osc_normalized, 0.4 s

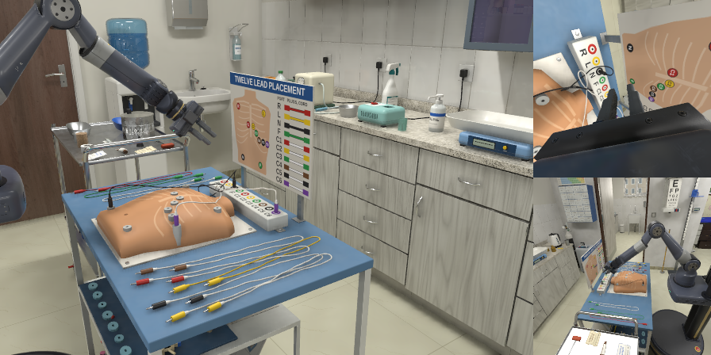R 726 -3 212, 68 -24 -69, 73 15 67, 21. Base. Camera 103 -1300 563, 51 79 -32, 84 -55 -1

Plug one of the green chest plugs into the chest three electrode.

[-0.021, 0.255, -0.092, -0.274, 0.066, 0.349, 0.63, 0.000, 0.000, 0.000]
